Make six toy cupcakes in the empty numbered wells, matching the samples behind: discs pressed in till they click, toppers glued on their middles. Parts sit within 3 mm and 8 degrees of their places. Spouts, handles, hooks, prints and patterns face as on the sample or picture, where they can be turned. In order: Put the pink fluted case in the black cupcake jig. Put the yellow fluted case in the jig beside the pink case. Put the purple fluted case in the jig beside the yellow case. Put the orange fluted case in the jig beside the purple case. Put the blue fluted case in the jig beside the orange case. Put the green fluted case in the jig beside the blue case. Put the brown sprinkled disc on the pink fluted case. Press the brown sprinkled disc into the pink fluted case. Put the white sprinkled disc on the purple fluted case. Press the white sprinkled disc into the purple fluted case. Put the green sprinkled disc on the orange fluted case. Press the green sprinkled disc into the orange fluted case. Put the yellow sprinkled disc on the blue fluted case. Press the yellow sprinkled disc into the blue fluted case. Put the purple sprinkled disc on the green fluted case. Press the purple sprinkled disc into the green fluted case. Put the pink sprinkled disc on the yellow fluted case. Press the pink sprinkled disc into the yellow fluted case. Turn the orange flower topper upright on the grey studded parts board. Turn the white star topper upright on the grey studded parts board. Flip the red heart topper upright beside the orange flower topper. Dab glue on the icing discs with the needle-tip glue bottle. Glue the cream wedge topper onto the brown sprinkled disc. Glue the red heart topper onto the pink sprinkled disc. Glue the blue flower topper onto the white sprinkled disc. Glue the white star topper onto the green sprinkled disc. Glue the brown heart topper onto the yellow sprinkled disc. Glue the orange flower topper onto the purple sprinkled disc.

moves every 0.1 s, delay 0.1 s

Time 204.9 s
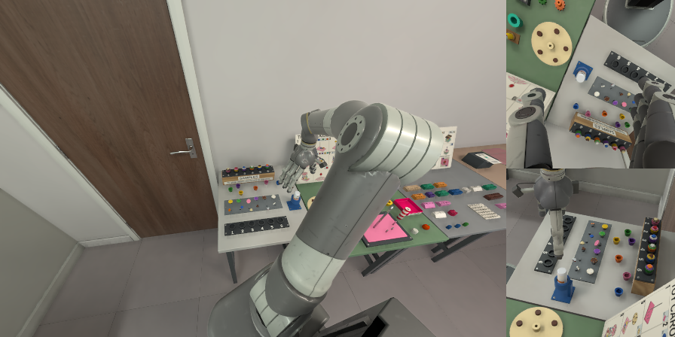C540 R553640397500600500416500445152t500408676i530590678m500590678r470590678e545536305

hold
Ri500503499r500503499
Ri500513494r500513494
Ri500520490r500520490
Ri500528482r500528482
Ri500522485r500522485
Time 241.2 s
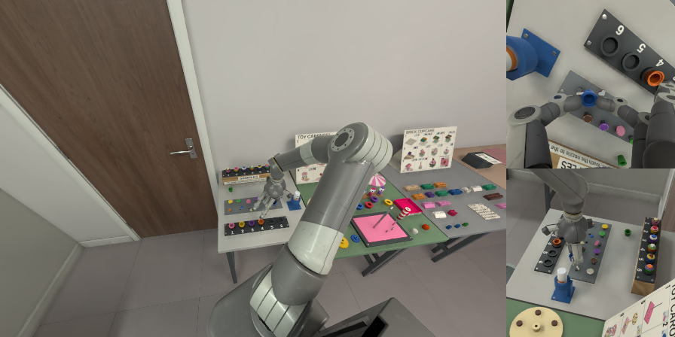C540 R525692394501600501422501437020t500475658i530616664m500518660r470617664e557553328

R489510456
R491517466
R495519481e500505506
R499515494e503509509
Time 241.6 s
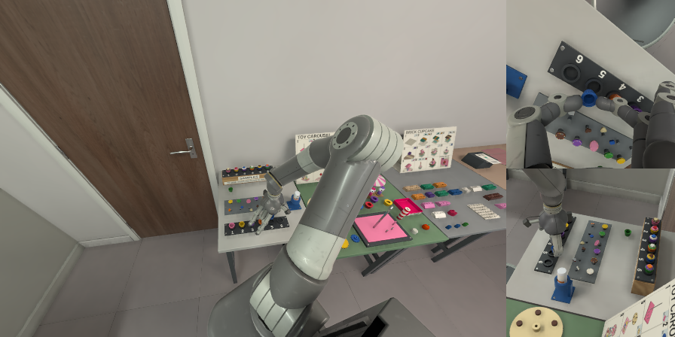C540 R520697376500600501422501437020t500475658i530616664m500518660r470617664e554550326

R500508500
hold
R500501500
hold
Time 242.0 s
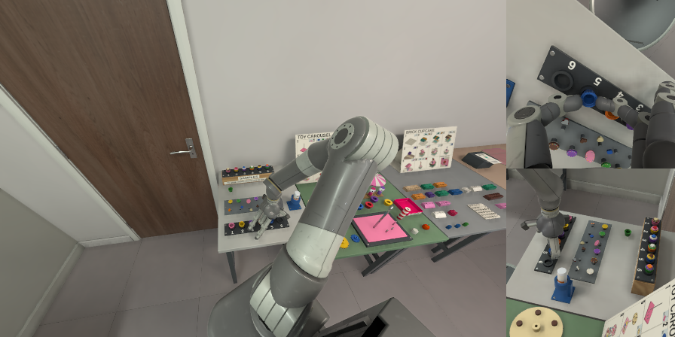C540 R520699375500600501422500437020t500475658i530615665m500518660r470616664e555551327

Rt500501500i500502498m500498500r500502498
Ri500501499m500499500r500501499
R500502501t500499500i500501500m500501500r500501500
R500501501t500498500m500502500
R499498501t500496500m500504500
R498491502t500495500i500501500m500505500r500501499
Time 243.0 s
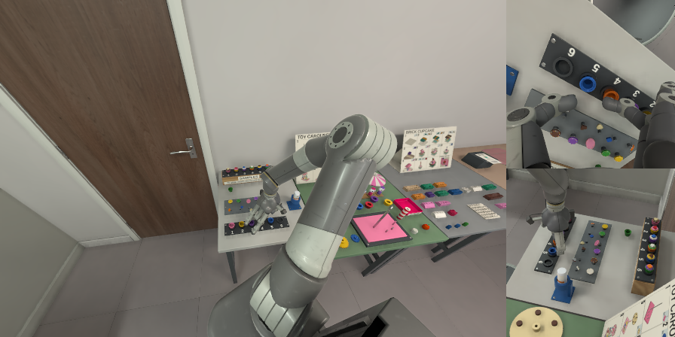C540 R513694383500600501421500439042t500466658i530619662m500531660r470622660e551550329

R463499535500503500500i500505496r500503497
R463500534500503500500i500503497e484517529
R463500535500503500500e483518528
R463500535501503500500i500502498e481518527
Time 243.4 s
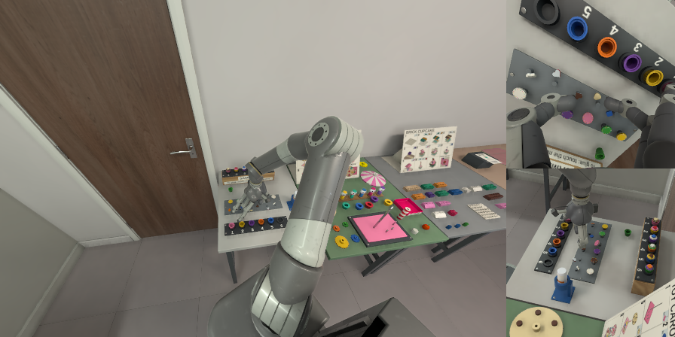C540 R496693398500600499418500443043t500465658i530622659m500532660r470624657e544558342

R462500535501503500500i500504496
R463500535501503500500
R463500535501503500500i500504496
R463499535501503500500i500504496
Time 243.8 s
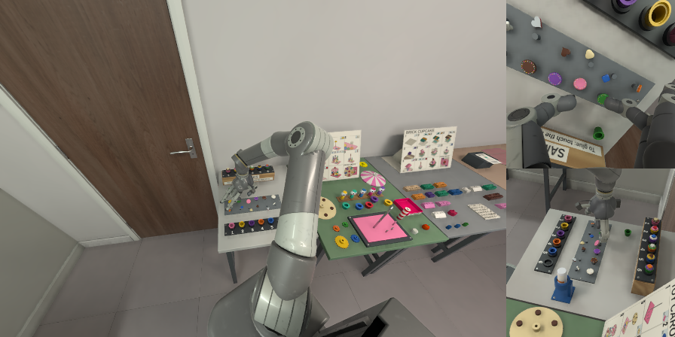C540 R480694413500600500415500447043t500465658i530622659m500532660r470624657e533567353

R463500535501502500500
R464502534501502500500
R466503532501503500500e474527518
R476507523e482523513
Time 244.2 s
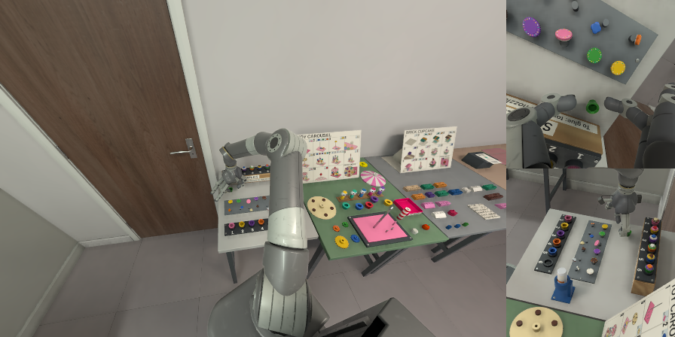C540 R462695429500600500413500451043t500465658i530622660m500532660r470624657e520578362

R487510512501501501500
R495507505
hold
hold
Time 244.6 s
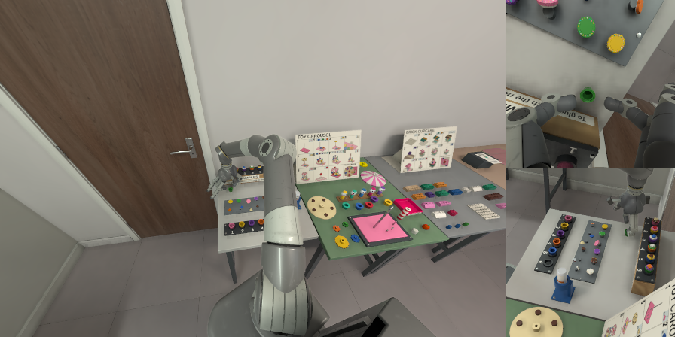C540 R460697431500600500412500452043t500465658i530622660m500532660r470624657e517582364

R501499499500500500500
hold
R500500500
R500501501t500506500i500503497m500496500
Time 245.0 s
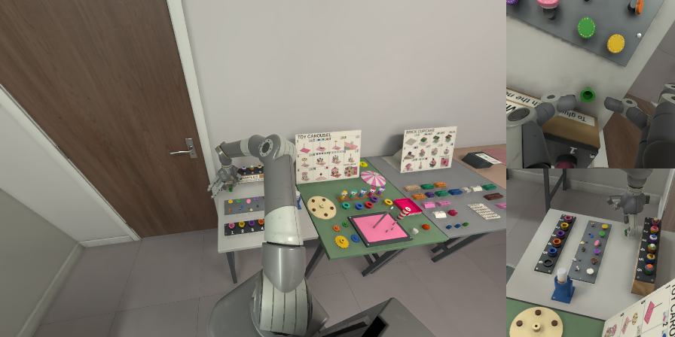C540 R460697431500600500412500452043t500465658i530622660m500532660r470624657e517582364

R500506502m500495500
R501511503t500506500
R501512503500499499500t500504500m500495500
R500508502t500503500m500495500
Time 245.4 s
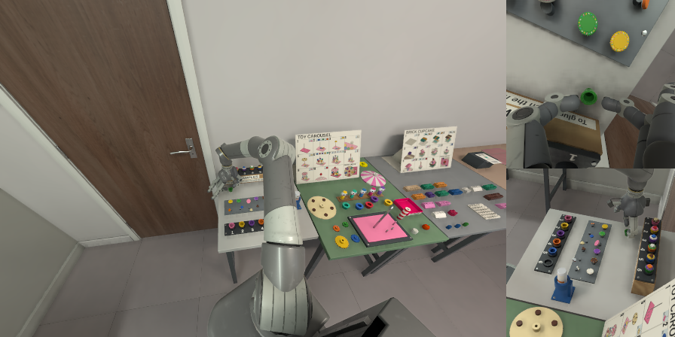C540 R460701432500600500413500451032t500471658i530621660m500527660r470624657e516585366

R499504500500500500500
Rt500503500m500495501
Rt500503500m500495501
Rt500503500m500495500
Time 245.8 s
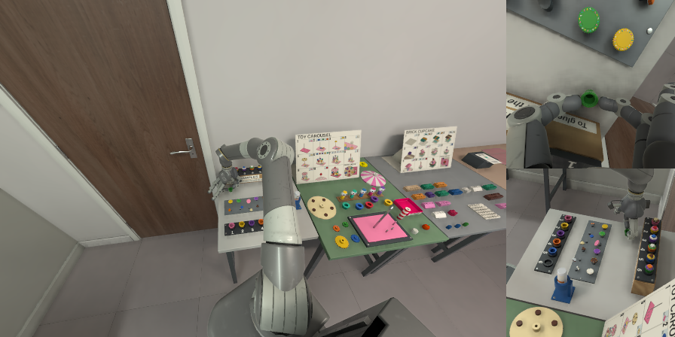C540 R460702433500600500413500451024t500474658i530621660m500521661r470624657e516586366

Rt500499499m500499499
Rt500500499i500502498m500498498r500497503
Ri500500499r500495504
Rt500501500i500499500m500498500r500494505
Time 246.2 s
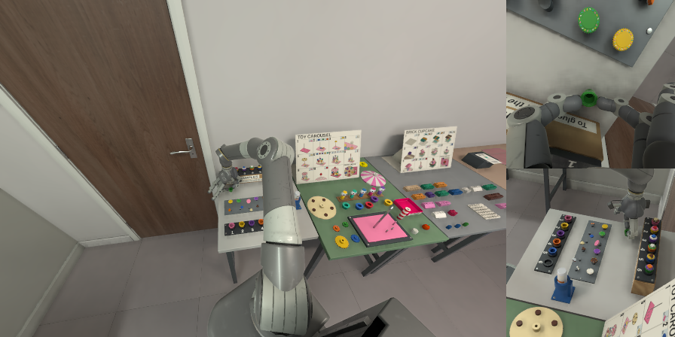C540 R460702433500600500413500451022t500474658i530618662m500519659r470621660e516585366

R500499500m500498500r500494505
R500494500
R502488498t500502500i500504497r500497502
R509479493m500498500
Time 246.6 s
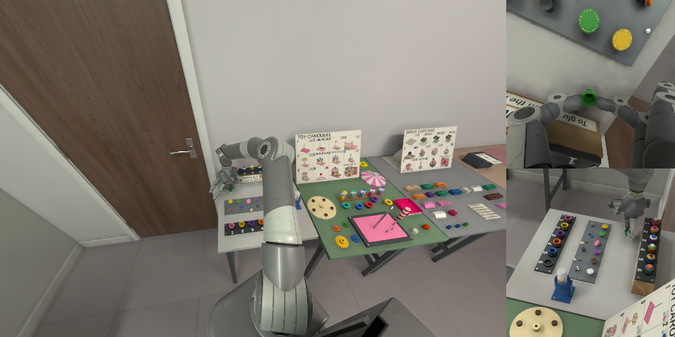C540 R460699432500600500413500451021t500474658i530615665m500519660r470617664e516584365

R518475487500499500500r500499501
R529481479500498500500t500502499
R536491472499497500500m500497499
R540497469499497500500e534477480
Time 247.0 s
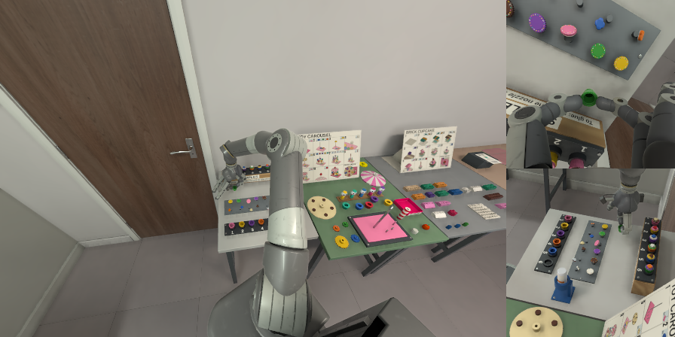C540 R474691422500600500415501448020t500475658i530619662m500519660r470616664e526572358

R541499469500498500500e533480479
R541500469499498500500
R541500468499497500500
R540500469499497500500
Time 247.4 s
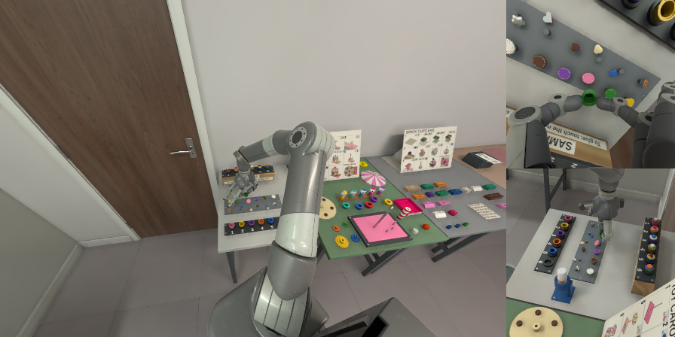C540 R490691410500600501416501445020t500475658i530619662m500519660r470616664e540562348

R541500469499497500500
R541500469499497500500
R540500469499498500500e523486473
R540500469499498500500e522487473
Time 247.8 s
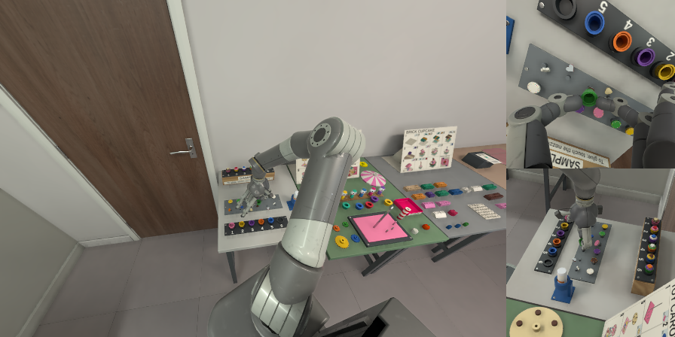C540 R508691396500600500419500442020t500475658i530619662m500519660r470616665e550555336

R541500469500497500500e519487472
R541501469500497500500e517488471
R539503470499498500500e515492474
R532511475499498500500e513498483
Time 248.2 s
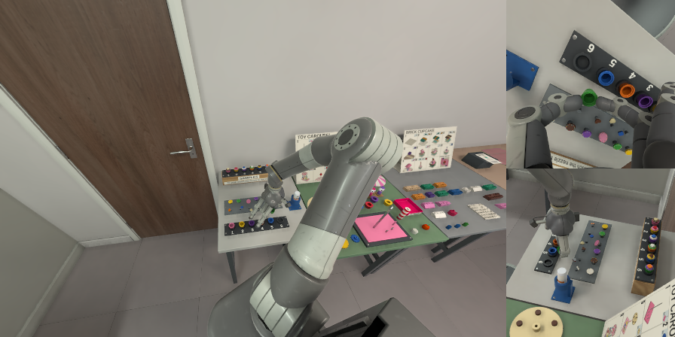C540 R526692383499600500421500438020t500475658i530619662m500519660r470616665e558550323

R524518482e511504495
R513518490e507507504
R504514497e503506508
R500507500500499499500e500504506
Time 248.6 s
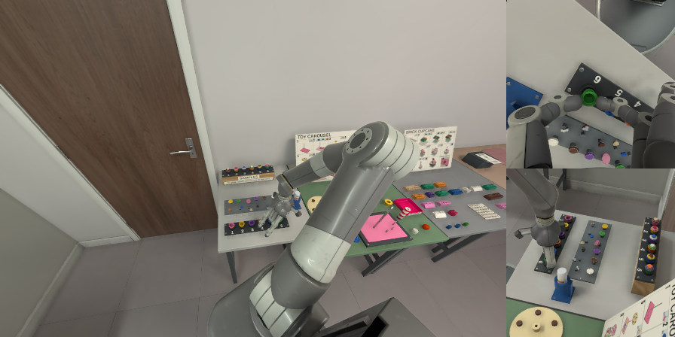C540 R533699378499600500422499437020t500475658i530619662m500519660r470616665e561552323

R499502500
hold
hold
R500501500t500501500m500498499
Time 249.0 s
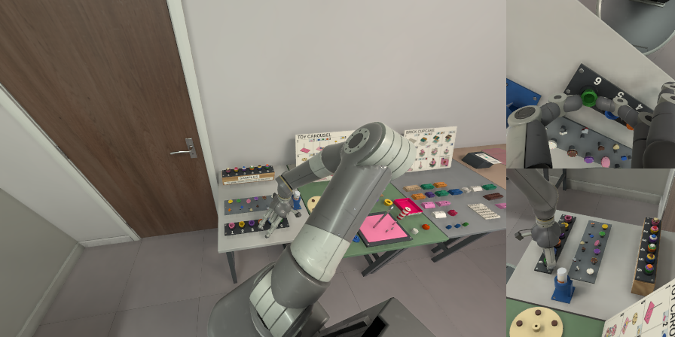C540 R533699378500600500423500437020t500475658i530619662m500518660r470616665e561552323

Rm500499500
R500500500t500499500m500501500
R500498500t500498500m500502500
R499492502t500496500m500504500
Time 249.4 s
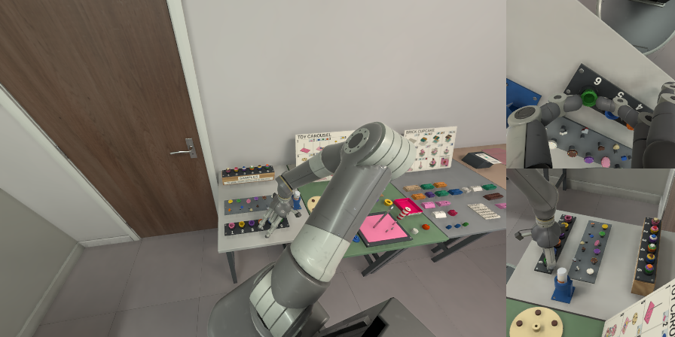C540 R533699377500600500423500437021t500474658i530619662m500519660r470616665e561552323

R497486505t500491500i500502498m500511500r500503497
R491486518500498500500t500493500i500504497m500511500r500506495
R484489531499496501500t500496500i500504496m500508500r500507494
R480495539498495501500i500505496r500506495
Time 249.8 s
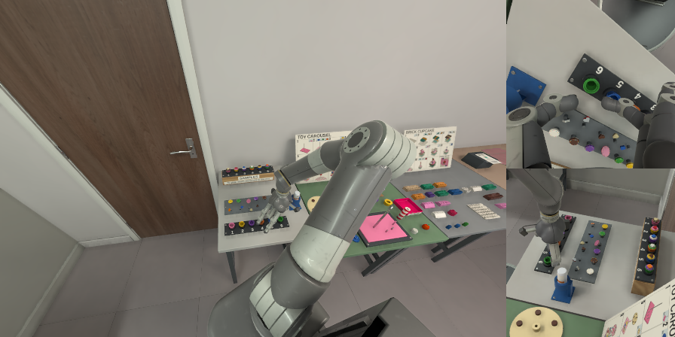C540 R529693385499600500425499434039t500467658i530621660m500530660r470620661e560552325

R479499541499495501500r500504497
R479500541500494501500i500502498
R479500541500494501500r500501499
R480502541499495501500e494524528
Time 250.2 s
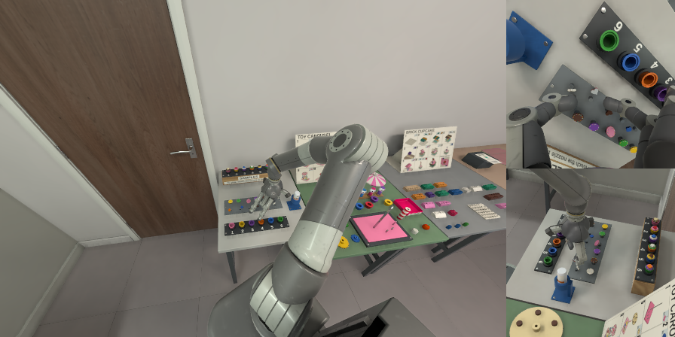C540 R520693403498600498431497428040t500467658i530624657m500531660r470625657e557561338

R481504537499495501500e493524527
R487507525r500503497e494518520
R493509513501498500500
R497506505
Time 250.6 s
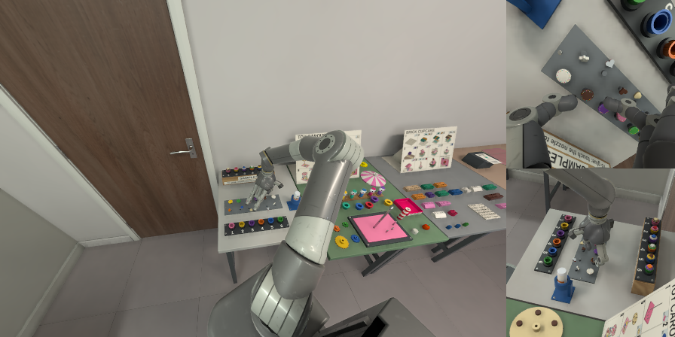C540 R514696415497600496435495425040t500467658i530624657m500531660r470622660e555570347

hold
Rr500504496
hold
R500501500t500505500m500496500r500503497
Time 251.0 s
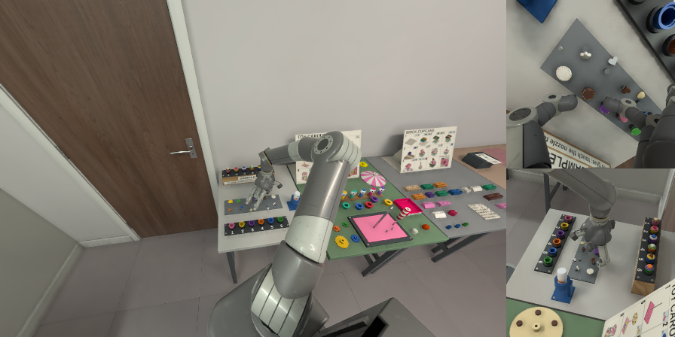C540 R513697415497600497435495424040t500467658i530624657m500531660r470622659e555570347

R500507500t500506500m500495500
R500512500m500495500
R500512501t500504500m500495500r500503497
R500508500m500495500
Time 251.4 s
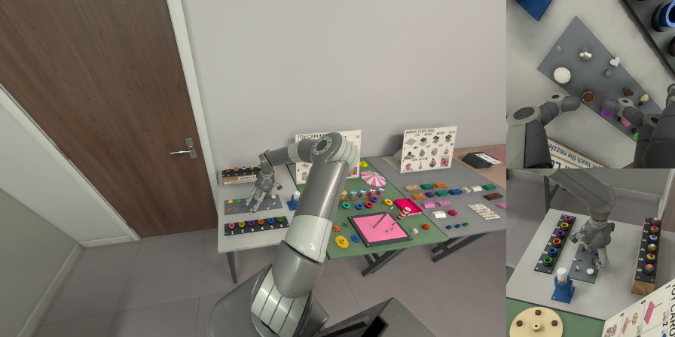C540 R513701415497600496435495425029t500472658i530624657m500525660r470621660e555572349

R500504500t500502500m500495500
Rt500503499m500495500
Rt500504499m500495500
Rm500495500
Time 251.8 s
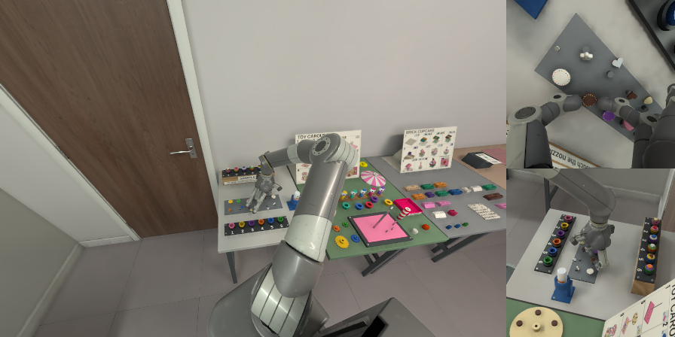C540 R513702415497600497435495424021t500475658i530624657m500519660r470621661e555573349

Rt500504500m500495500
Rt500500499i500499501m500498499r500503497
Ri500496504r500502499
Ri500494505r500501499
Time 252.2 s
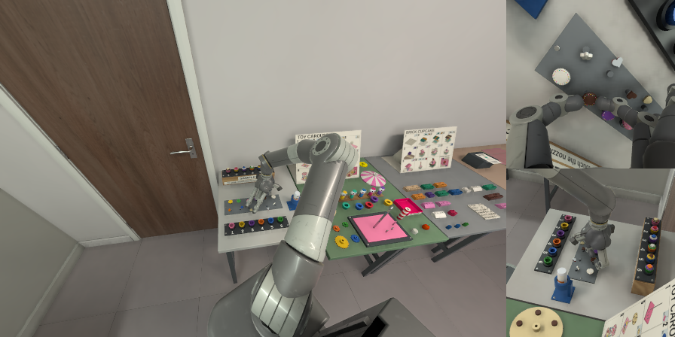C540 R513702415497600497435496424019t500476658i530623659m500518660r470621661e555573349

R500499500i500494505r500500499
R499492499i500497502m500499499r500498502
R497484497t500501500i500497502m500498499r500495504
R488480487
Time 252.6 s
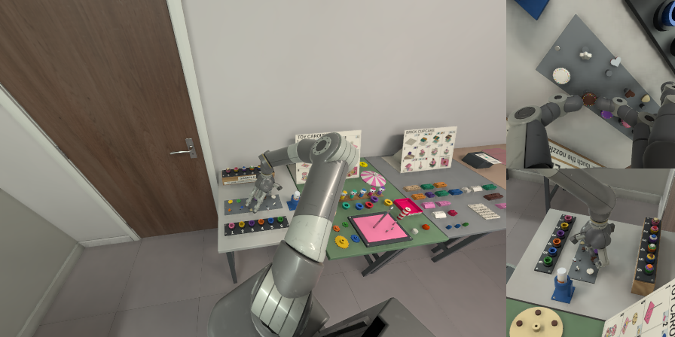C540 R513698415497600497435496424019t500476657i530618663m500518660r470620661e554571348

R478481476501499499500i500498502r500499500
R471487468501498499500t500502500
R467495465e489484491
R467500465500498500500e488487494
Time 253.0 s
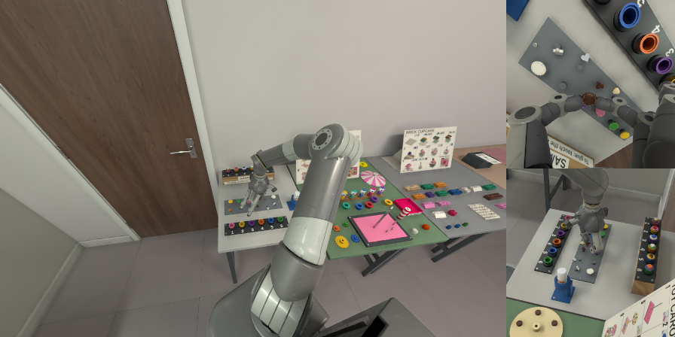C540 R499693400498600498436497423018t500476658i530616664m500517660r470613667e549561343

R467500465500498500500e484487495
R466499464500498499500e482487495
R466500463501498499500e481488496
R467500464501498500500
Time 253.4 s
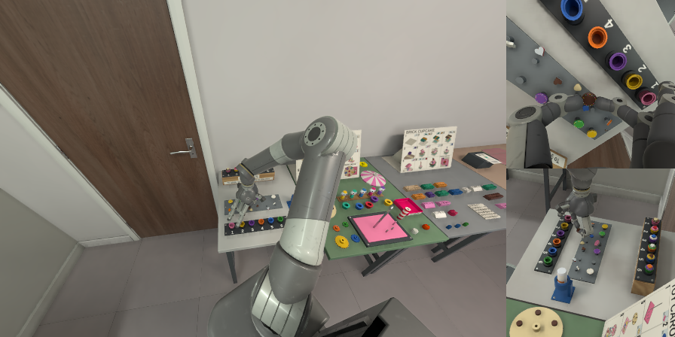C540 R484693384499600500439500421018t500476658i530616664m500518660r470613666e541555340

R467500464500498500500
R468501465500498500500
R470502468500498500500
R478504477
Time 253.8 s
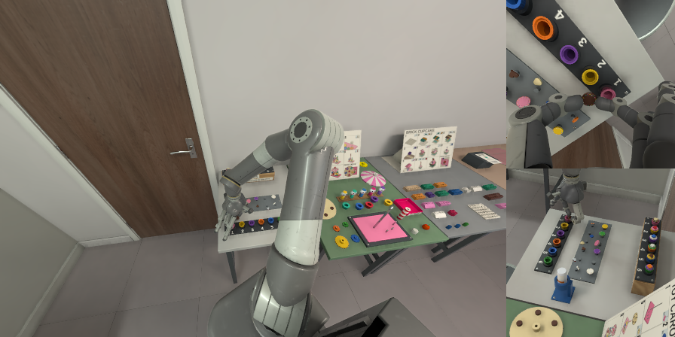C540 R472693371500600501441501419018t500476658i530616664m500518660r470613666e531551339

R487506486
R495505495
hold
hold
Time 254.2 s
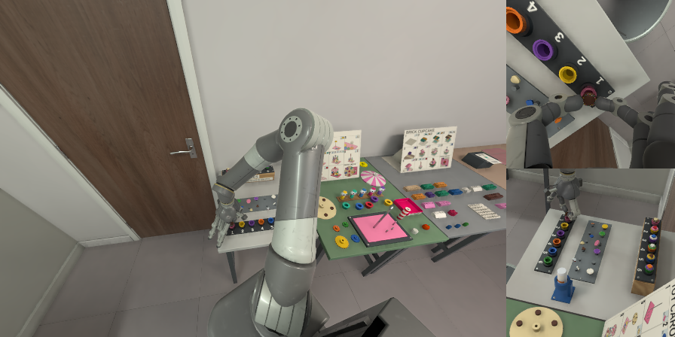C540 R469695367500600500441500419018t500476658i530616664m500518660r470613666e528551340

hold
R500504500500502499500
R500508500500503499500
R499507500
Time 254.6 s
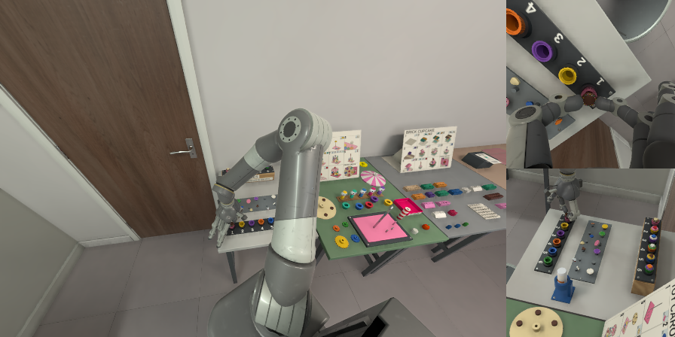C540 R469697367501600500439501421018t500476658i530616664m500518660r470613666e527552341

R500505500500501500500
hold
hold
hold
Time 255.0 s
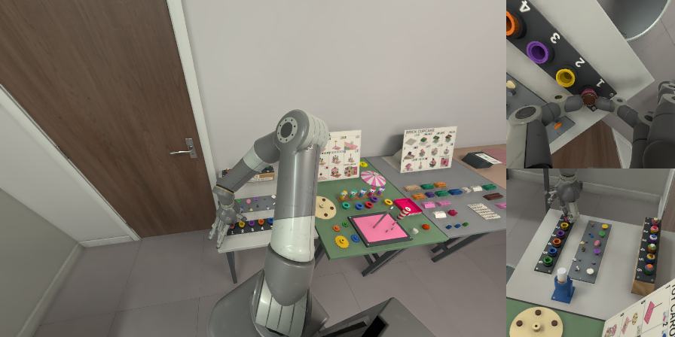C540 R469698367501600500438501421018t500476658i530616664m500517660r470613666e526553342

Rt500501499m500499500r500503498
R500501500t500500499m500499500r500501500
R500500500t500498500m500502500
R500498500t500497500m500503500
R500494501i500501500m500504500r500499501
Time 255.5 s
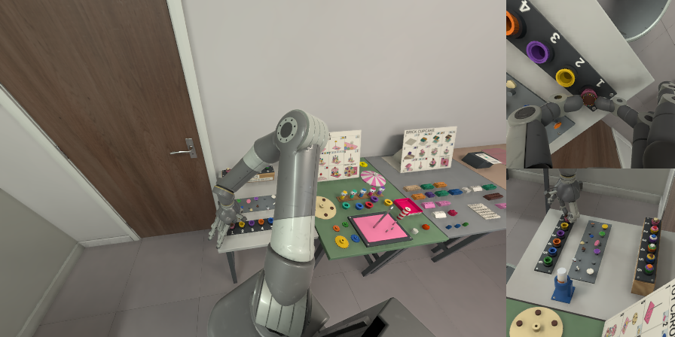C540 R469698367501600500438501421022t500474658i530616664m500519660r470614666e526552342

R500491501t500499500i500504496m500504500r500506496
R500494500t500501500i500506495r500508494
Rr500507494
R500500500i500507494r500506495
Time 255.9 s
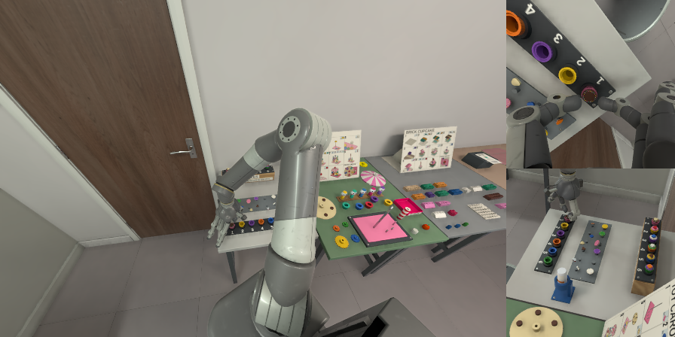C540 R469695367501600500438501421025t500474658i530619662m500522660r470620661e527551340

Rr500505496
Rt500505500i500505496m500496500
R500501500m500495500
Rt500505500
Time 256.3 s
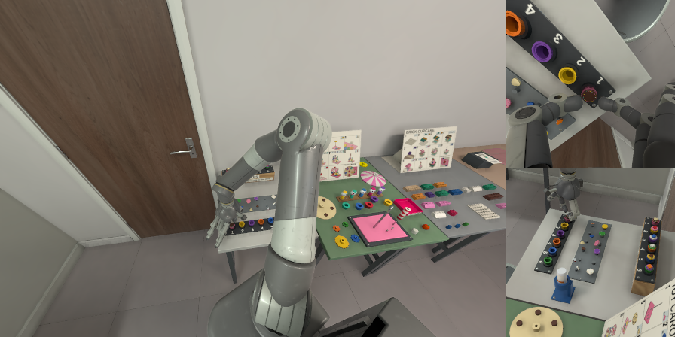C540 R469696367501600500438501421019t500477658i530623658m500520660r470623659e527551340

R501502500t500504500m500495500
R501502500m500496500r500502498
R500502500t500503500
R500503500t500501500m500500501
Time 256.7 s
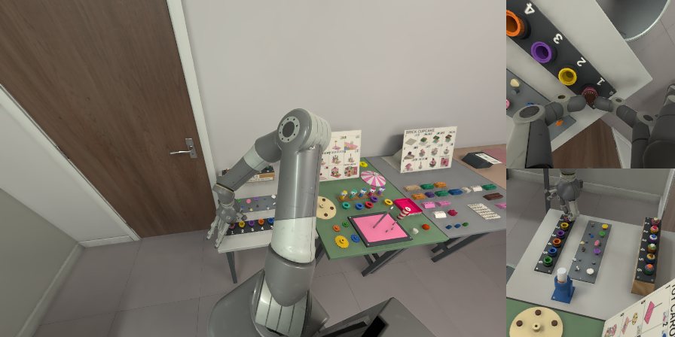C540 R469696367501600500438501421011t500481658i530625657m500515660r470622659e527552341

R500507500t500500499i500498502m500498499r500501499e502506506
R500511500t500502500i500500499m500499500r500502498e501508509
R500513500t500501500i500499501m500498500r500501499e498508509
R500516500t500500502i500498502r500500499e496509509
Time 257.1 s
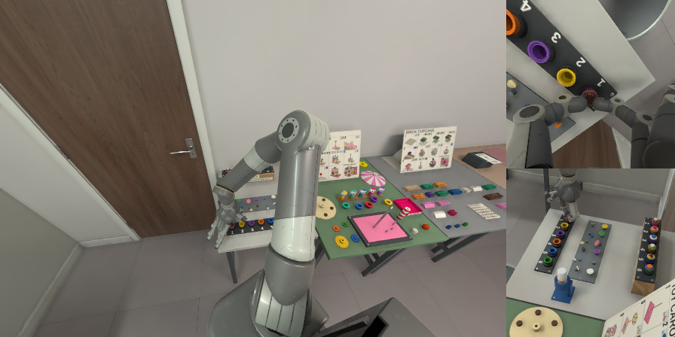C540 R469699368500600501438501421007t500483655i530622659m500513657r470621660e527554343

R500517499i500499501r500499500e496509509
R501518499i500498501e496509510
Re497509510
R501515499
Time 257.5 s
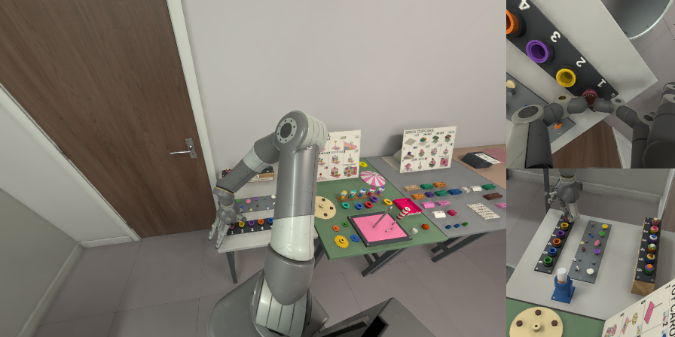C540 R469699368500600502438502421008t500483653i530619661m500514655r470615665e526554344

R501507499i500496503r500504497
R500499499
R501499499
R501500499
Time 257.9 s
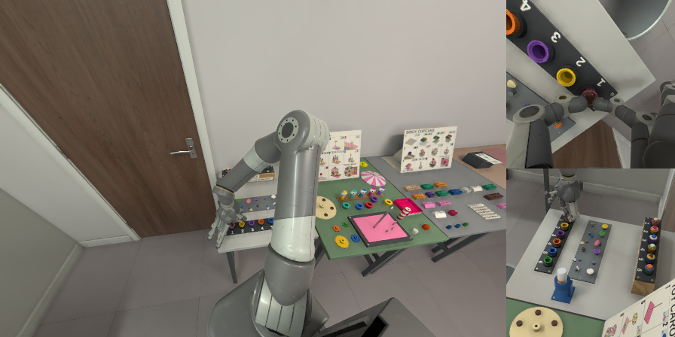C540 R469698368501600501438501421007t500483656i530616664m500513658r470618663e527553342

hold
hold
R503494503500502500500
R508487507500505500500t500496501i500502499m500504501r500502498
R518487515500511501500t500490501i500506495m500512501r500504496
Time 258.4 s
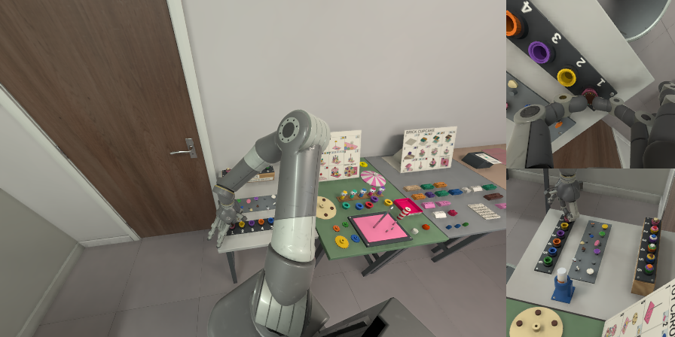C540 R471695369501600501436501423008t500482658i530616664m500513659r470619662e529551340

R527492522499516501500t500486500i500508493m500517501r500505496
R531497527499519500500t500487500m500514500
R531500527500519500500t500492500
R531500526500519500500r500505496
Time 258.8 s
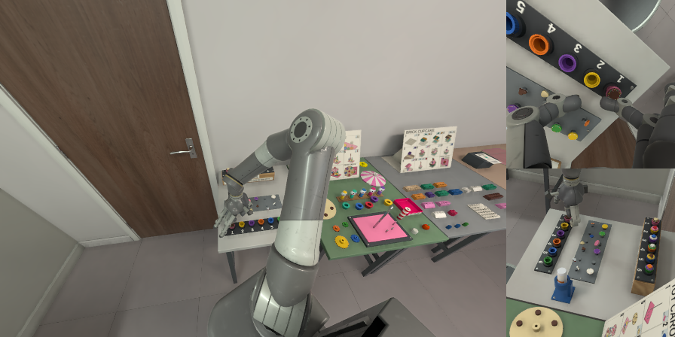C540 R481693378500600500420500441035t500470658i530623658m500528660r470621660e536551338

R531500526500519500500
R531500527500519499500e513506501
R530500526500519499500r500501499
R531500526501519500500
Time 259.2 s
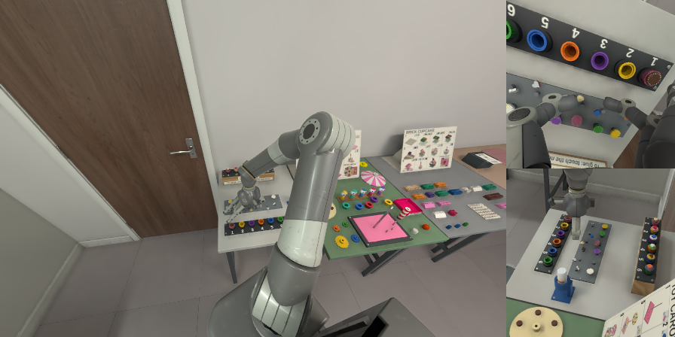C540 R495693390500600499406500467040t500467658i530624657m500530660r470625657e542554338

R531500526501519500500
R531501526500519500500
R531501526500519499500
R531500526500519499500
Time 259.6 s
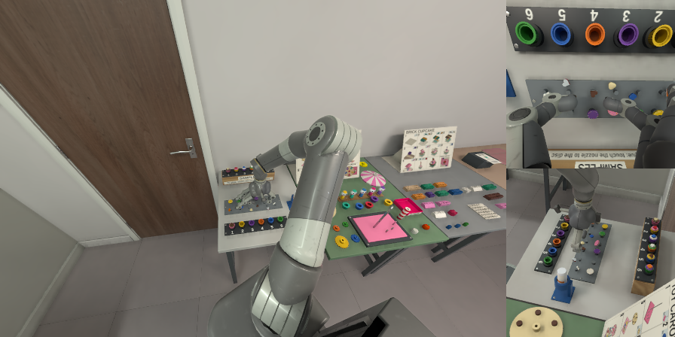C540 R509693402499600499400499496040t500467658i530624657m500530660r470625657e546557340

R530500526501519500500e510510506
R530501527501519500500e511512506
R530503525500518500500
R522507519500513500500
